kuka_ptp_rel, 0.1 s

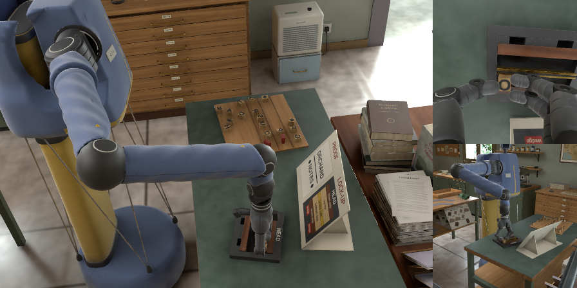R joints 103 72 -122 100 -70 0 37, 649 -623 45, 0 0 -100, 17 99 0, 17, tips 0 -21 159, 15 18 160, -15 18 160. Torso joints 782. Camera 592 -1601 1289, -5 77 -64, 100 0 -7

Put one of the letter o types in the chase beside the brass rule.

PTP_REL {A1 -0.23, A2 -0.02, A3 -0.02, A4 -0.17, A5 0.23, A6 -0.04, A7 -0.14}
GRIP(1.7)
